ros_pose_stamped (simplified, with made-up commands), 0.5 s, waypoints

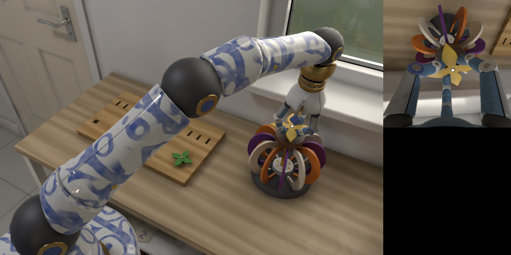R 608 -263 197, 5 7 -100, 46 88 9, 28, tips 0 -11 145, 24 13 146, -25 13 145. Base. Camera -85 -388 816, 62 39 -68, 52 -86 -2
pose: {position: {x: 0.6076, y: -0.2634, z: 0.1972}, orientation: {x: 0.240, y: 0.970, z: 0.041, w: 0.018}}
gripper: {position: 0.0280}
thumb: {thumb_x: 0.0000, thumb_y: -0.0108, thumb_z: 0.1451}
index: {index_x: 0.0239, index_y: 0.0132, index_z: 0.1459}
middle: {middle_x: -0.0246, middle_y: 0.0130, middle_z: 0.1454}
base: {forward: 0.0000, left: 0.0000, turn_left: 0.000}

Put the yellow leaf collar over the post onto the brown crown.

pose: {position: {x: 0.6082, y: -0.2636, z: 0.1845}, orientation: {x: 0.240, y: 0.970, z: 0.041, w: 0.018}}
gripper: {position: 0.0128}
thumb: {thumb_x: 0.0000, thumb_y: -0.0069, thumb_z: 0.1431}
index: {index_x: 0.0165, index_y: 0.0092, index_z: 0.1439}
middle: {middle_x: -0.0192, middle_y: 0.0108, middle_z: 0.1444}
base: {forward: 0.0000, left: 0.0002, turn_left: 0.000}
